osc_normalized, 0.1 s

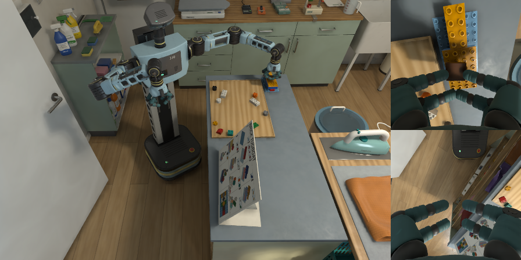R 414 -178 1146, 0 0 -100, 0 100 0, 19, tips 19 -18 109, 19 17 109, -19 17 109, -19 -17 109. L 360 647 934, 1 0 -100, 63 78 0, 20, tips 19 18 109, 19 -18 109, -19 -6 108, -19 6 108. Base. Camera 1356 -494 2037, -59 32 -75, 50 86 -3

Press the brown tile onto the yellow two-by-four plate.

[0.000, 0.000, 0.000, 0.000, 0.000, 0.000, 0.66, 0.000, 0.000, 0.000, 0.000, 0.000, 0.000, 0.000, 0.000, 0.000, 0.000, 0.000, 0.000, -0.028, 0.033, -0.030, 0.000, 0.000, 0.031, 0.91, 0.000, 0.000, 0.000, 0.000, 0.000, 0.000, 0.000, 0.000, 0.000, 0.000, 0.000, 0.000, 0.000, 0.000, 0.000]
